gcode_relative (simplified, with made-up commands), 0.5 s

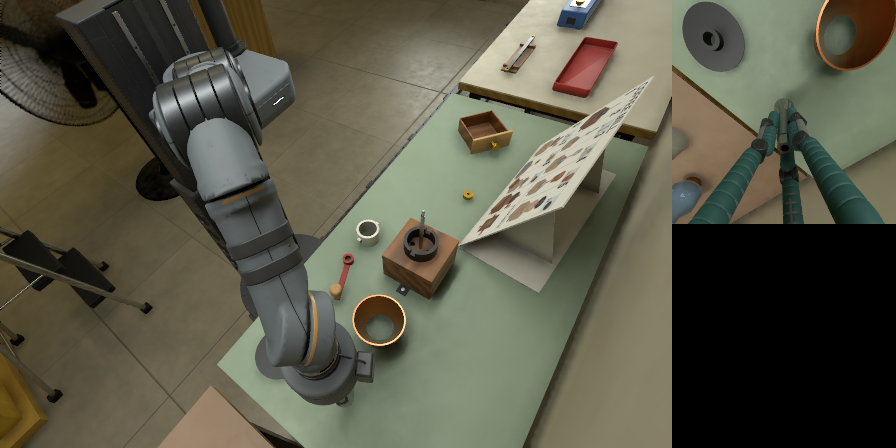R 596 -281 97, 1 0 -100, 1 100 0, 16. Base. Camera 754 -335 759, -46 40 -80, 78 61 -15

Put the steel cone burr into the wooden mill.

G91 G1 X-8.9 Y83.6 Z75.1 A0.2 B-0.4 C-1.0 S0.0
